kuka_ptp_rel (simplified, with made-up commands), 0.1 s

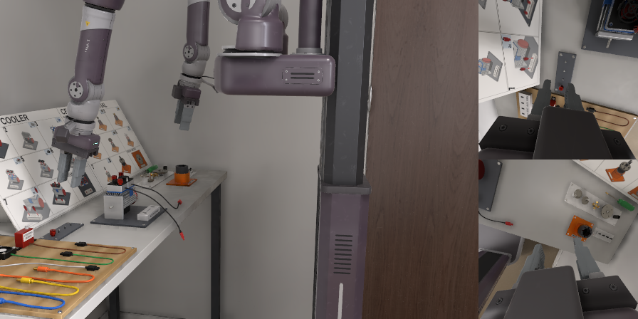R joints 23 4 66 106 4 -12 -58, 322 -304 985, 24 -12 -96, 48 -85 22, 52. L joints -12 53 34 79 -2 -1 -84, 501 94 889, 26 -6 -96, -95 13 -27, 26. Torso joints 866. Base. Camera -41 1166 1159, 12 -97 -19, -99 -12 1

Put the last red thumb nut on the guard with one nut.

L: PTP_REL {A1 1.02, A2 2.65, A3 -1.61, A4 -2.41, A5 -0.46, A6 3.48, A7 2.77}
